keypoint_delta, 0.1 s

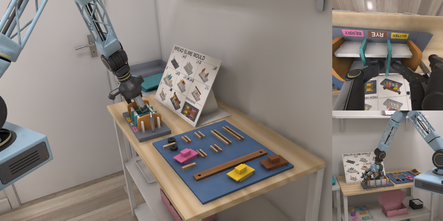R -166 567 1270, 27 94 21, -39 -10 91, 18, tips 0 -21 175, 30 111 167, 0 19 178, -30 111 167. Camera 633, -4 42 91, 99 11 0

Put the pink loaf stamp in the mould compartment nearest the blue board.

R500490499503501494497500506t500495501i500512491m500504500r500511492
